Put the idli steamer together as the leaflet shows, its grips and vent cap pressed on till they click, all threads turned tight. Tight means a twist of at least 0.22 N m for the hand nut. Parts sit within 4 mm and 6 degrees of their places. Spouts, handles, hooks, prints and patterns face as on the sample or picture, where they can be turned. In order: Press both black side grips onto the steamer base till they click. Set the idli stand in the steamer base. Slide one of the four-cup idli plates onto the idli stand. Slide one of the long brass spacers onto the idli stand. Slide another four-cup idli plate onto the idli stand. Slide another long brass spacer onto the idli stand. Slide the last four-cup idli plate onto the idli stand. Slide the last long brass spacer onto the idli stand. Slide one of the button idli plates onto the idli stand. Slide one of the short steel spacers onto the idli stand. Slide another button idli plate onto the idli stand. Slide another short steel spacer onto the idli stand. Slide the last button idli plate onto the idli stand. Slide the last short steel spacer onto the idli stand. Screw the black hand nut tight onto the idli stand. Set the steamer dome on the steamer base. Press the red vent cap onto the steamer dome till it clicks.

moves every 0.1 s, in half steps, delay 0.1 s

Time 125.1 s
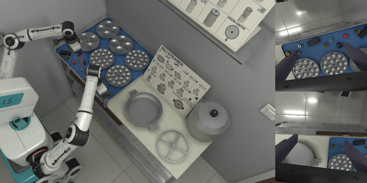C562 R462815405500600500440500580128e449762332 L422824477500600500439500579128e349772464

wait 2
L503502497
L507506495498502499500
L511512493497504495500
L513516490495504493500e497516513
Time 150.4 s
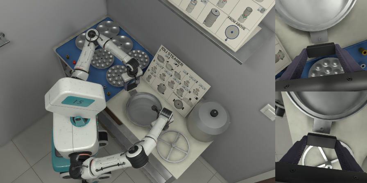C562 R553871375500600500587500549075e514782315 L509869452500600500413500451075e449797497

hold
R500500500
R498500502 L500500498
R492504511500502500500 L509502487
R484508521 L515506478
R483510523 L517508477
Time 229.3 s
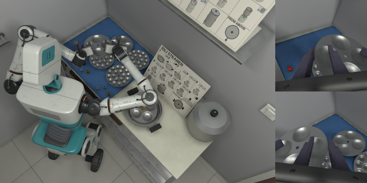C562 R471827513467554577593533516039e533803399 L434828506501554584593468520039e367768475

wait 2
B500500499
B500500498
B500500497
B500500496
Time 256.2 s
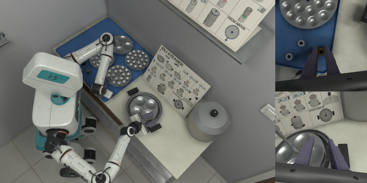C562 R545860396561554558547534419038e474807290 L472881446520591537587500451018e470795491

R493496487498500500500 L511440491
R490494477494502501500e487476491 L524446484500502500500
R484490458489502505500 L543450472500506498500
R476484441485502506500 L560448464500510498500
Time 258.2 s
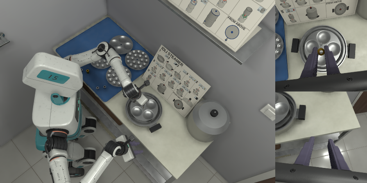C562 R521845341553582523540501408038e440797266 L527830411531591528568500427018e471778458

hold
L502500502
L513502511
L522506520
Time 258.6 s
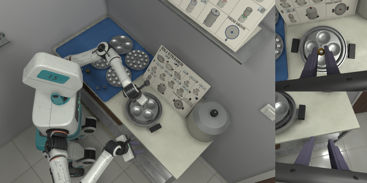C562 R522845341553582523540500408038e440797267 L528830412531591529568500427018e471778458

L524506521
L518506516
L509506507
L502508502
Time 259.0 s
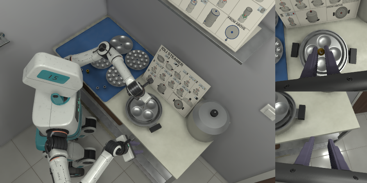C562 R522845341553582523540500408038e440797267 L532831415531591528568500427018e472779460

L500510500
L500510500
L500510500
L500508500
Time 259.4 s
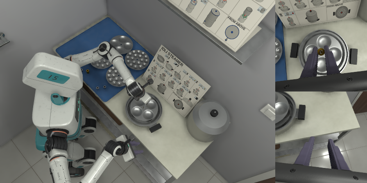C562 R522845341553582523540500408038e440797267 L532834415531591529568500427018e473780460

L500504500
L500502500
hold
hold
L500512500
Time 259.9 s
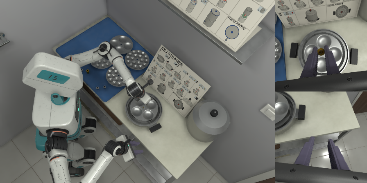C562 R522845341553582523540500408038e440797267 L532835415531591529568500427018e473781460

L500524500
L500520500
hold
hold
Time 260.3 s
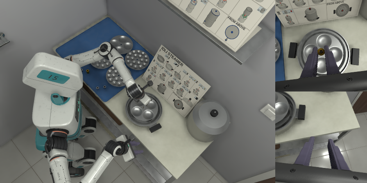C562 R522845341553582523540500408038e440797267 L532838415531591529568500427018e474782461

hold
L500520500
L500544500
L500562500
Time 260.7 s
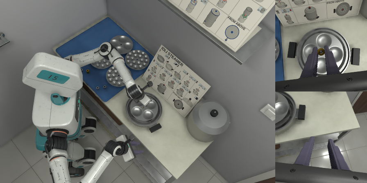C562 R522845341553582523540500408038e440797267 L532841415531591529568500427018e474783461

L500568500
L500570500
L500568500
L500562500
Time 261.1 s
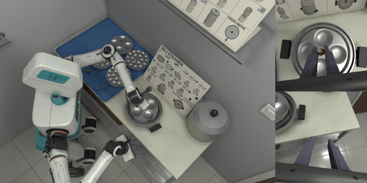C562 R522845341553582523540500408038e440797267 L532856415531590529568500427018e477789463

L500550500
L498536500
L500522500500500500513
L500510500
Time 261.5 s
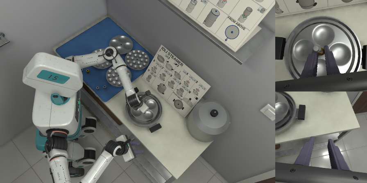C562 R522845341553582523540500408038e440797267 L532867415531590529568500427018e479794463

hold
hold
hold
hold
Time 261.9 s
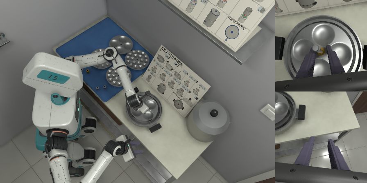C562 R522845341553582523540500408038e440797267 L532867415531591529568500427031e479795463

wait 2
L487482487
L473460473500500500507
R498492498 L463436466
R500482498 L461420466
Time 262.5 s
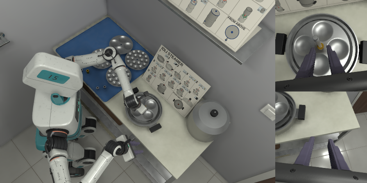C562 R522844341553582523540500408038e440797267 L527859410531591529568500427038e477790460

R500462500 L472408475
R500446502 L485404486
R500440502e499472510 L494406495
R500444500 L498414500
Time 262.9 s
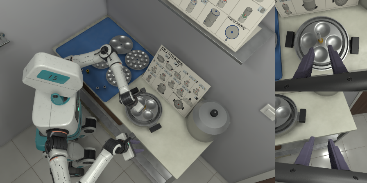C562 R522836341553582523540500408038e440795267 L523841407531591529568500427038e474783457

R500458500 L500436500e481470488
R500472500 L502460500e483474488
R502486500 L502480500e489484493
R500496500 Le496494498
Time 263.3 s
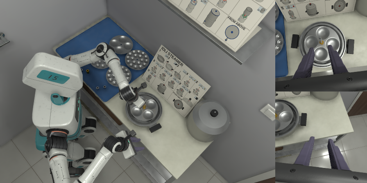C562 R522827341553582523540500408038e440790269 L523828407531591529568500427038e470776455

hold
hold
hold
B500500505
B500500514
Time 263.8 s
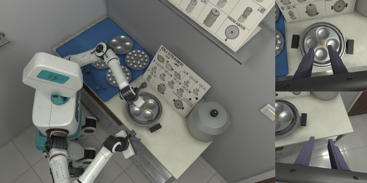C562 R522827341553582523540500408038e440790269 L523828407531591529568500427038e470776455

L500500502 B500500524
R502500502 B500500534
L500500502 B500500543
R500500502 L500500502 B500500551
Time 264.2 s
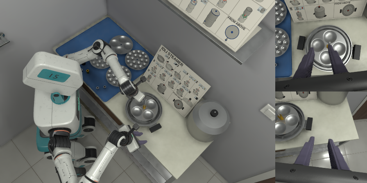C562 R527827354550582528549500413038e453790274 L521828420528591532575500434038e463776462

R500500502 L500500502 B500500558
L500500502 B500500565
B500500570
R499500502 B500500574
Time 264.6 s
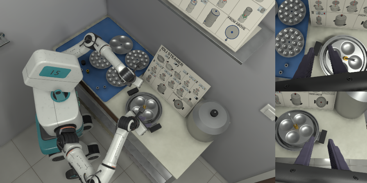C562 R532827377545582536563500422038e469790284 L515828441522591536585500448038e453775471

B500500576
B500500578
B500500578
B500500578
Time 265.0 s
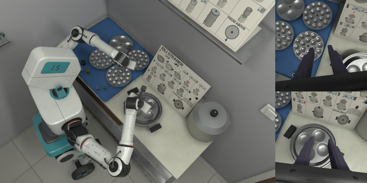C562 R532827410535582546580500439038e494790304 L501828468513591540595500469038e433775482

B500500575
B500500572
B500500567
B500500561
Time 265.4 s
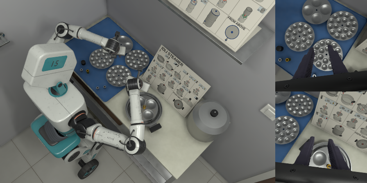C562 R525827440524582552591500459038e512790329 L481828490504591542600500492038e412775489

B500500554
R502500499 B500500546
B500500537
B500500528
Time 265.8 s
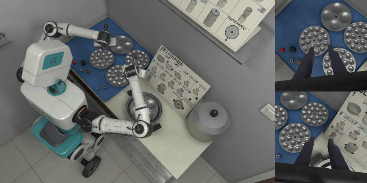C562 R516827460515582555597500474038e522790350 L465828502497591542600500508038e396775490

L502500499 B500500519
R501500497 B500500509
L502500499
hold
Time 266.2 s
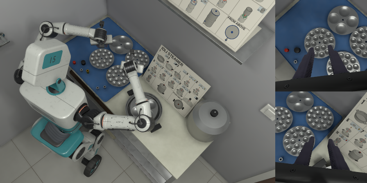C562 R513827466512582556598500479038e524790358 L460828505495591542599500513038e390776489

hold
L500500500
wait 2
R499514526501500502500 L503514517501504497500
R497528555501500506500 L509528536503506494500
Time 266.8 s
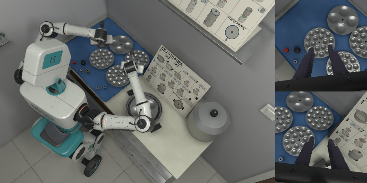C562 R513827465512582556598500479038e524790357 L460828505495591542599500513038e390776489

R494540579500502509500 L512540553504508491500
R494546591503502510500 L513546559505512488500
R495550597504502511500 L513550564505512488500
R496550599504502511500e496498583 L516550565505512488500
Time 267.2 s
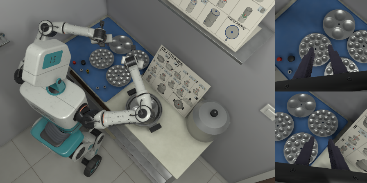C562 R512837484507582557597507478038e525788375 L463837517505589545600492505038e385782497

R493550598504500511500e493502585 L516548565505512488500
R493548598504500511500 L513548564504512486500
R494548600506502510500 L514548561504512486500
R494550600506502510500 L515548563506512487500
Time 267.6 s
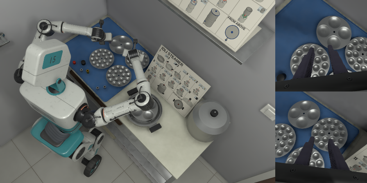C562 R511846503501581558596515478038e524789390 L466847530516587547599484497038e380787503

R495550597504502511500 L515548563506512487500
R495548597504502511500 L515548563505512488500
R494548600505502509500 L513548564505512488500
R494548600505502509500 L514546561506512487500
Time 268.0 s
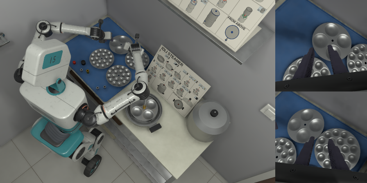C562 R509858524494580560594524477038e519797409 L469858544528583548596475487038e375796508

R496544594503502510500 L513544559505510488500
R497540584503502510500 L512540553503510489500
R498532565504502507500 L509530541504508491500
R499520542505500504500 L506520527503504494500
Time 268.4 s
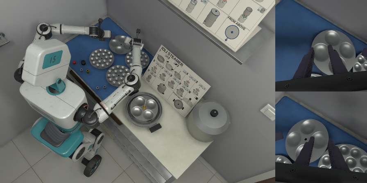C562 R508868545489578561592532476038e508811429 L472868557539579548592468478038e372805511

R500508521 L504508511
hold
hold
L499500498
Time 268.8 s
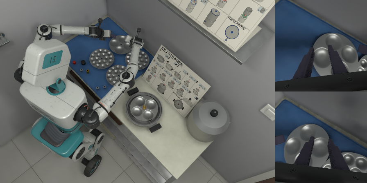C562 R508871550487577563591534477038e502816434 L473871560542577548591465476038e372808512

R501502502 L497504499
R505518502500498500500 L495518498500498500500
R507536501500496500500 L492536498500496500500e503506501
R506544499500496500500 L495544498500496500500
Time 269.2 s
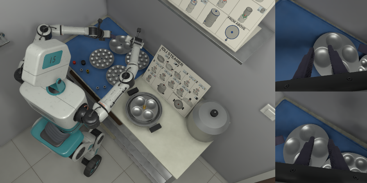C562 R509873550487577563591534478038e501818435 L472873560542577549591465477038e372809512

R503540498 L499542498
R498528501 L501532497
R495520503 L503518498
R492510502 L510512497
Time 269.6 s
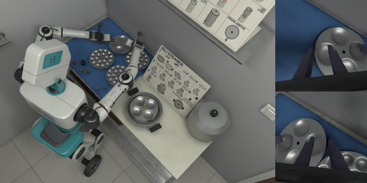C562 R509881550486577563592534479038e500822436 L472881560541577550591465478038e373811512

R489506504 L514512497
R486500503 L514502497500500500500
R481496504 L517496493
R481498504
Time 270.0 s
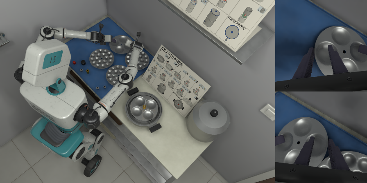C562 R508882551487577562592533478039e500822436 L473883560540577550592467479039e375812512

hold
hold
R480498505
R480494505 L514490492
R480470502 L516466491
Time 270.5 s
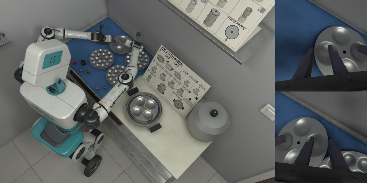C562 R508882551488577562592533478039e500822436 L473883560538577550592468479039e375812512

R480444497 L515440487
R478436478500500504500 L515432469500508496500
R478442457500504504500 L514436451500510496500
R476446438500508504500e559430430 L514440435500514496500
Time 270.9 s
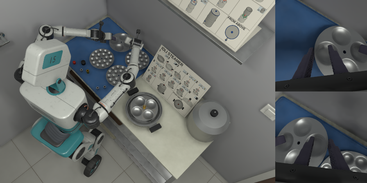C562 R508871547489577562591532476039e508812429 L473872557539577550592468478039e373806511

R475448420500510504500e555424418 L512444420498516497500
R473450407500510504500e546426412 L510446412497516495500
R473452403500510504500e537434410 L511446406499518494500
R473450403500510504500e526440412 L511444406500518496500
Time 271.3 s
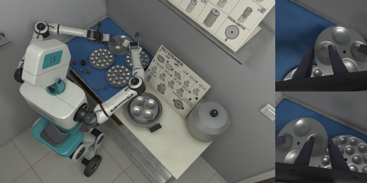C562 R507860528496577563589532467039e518795409 L472861541544577546589467470039e368799511

R473450403501510506500e519446411 L511444406498518497500
R474450405501512506500 L512444404498520497500
R474448405500512504500 L512444404498520497500e493464488
R474448405500510504500 L509444403497518495500e497464486
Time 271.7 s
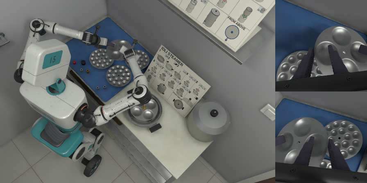C562 R505851509502577564585533459039e521786394 L472852525548577542586468461039e366793510

R476448405500510504500 L511444402497518495500e499468487
R476450405500512504500 L513446401497520495500e503470485
R476450405500512504500 L511446402497520495500
R476450408502510503500 L509446403498520497500
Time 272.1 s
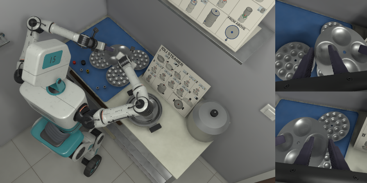C562 R502840487509577563580532450039e522782374 L472841507552577536581468452039e366785506

R477452414503510505500e504526431 L511450406496518498500
R481460430501508506500e506528446 L511458418495516496500
R484472452502506503500 L511468439497514495500
R483484475502502503500 L510480457
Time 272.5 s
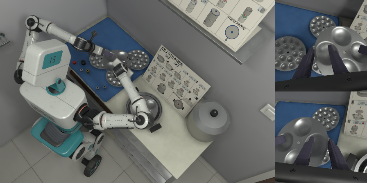C562 R500830468514577562575533442039e523786358 L472831490555578531577468444039e367779502

R487492494
hold
hold
hold
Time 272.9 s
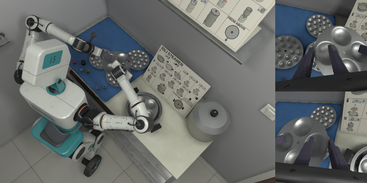C562 R500828463515578561574532441039e522787355 L472829486555578530575468442039e368778501

hold
B500500498
B500500496
B500500495
B500500494
